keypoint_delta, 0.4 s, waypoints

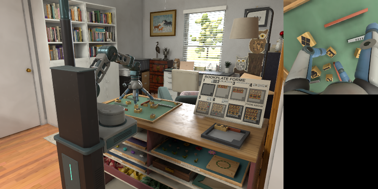R -47 433 1448, 3 100 -1, 15 0 99, 45, tips 0 -32 158, 124 0 138, 0 32 157, -124 0 138. Base. Camera 500, 0 26 97, 100 1 0

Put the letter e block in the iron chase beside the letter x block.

R500522499499499497501499505t500499499i500500500m500500500r500500500 B500500500
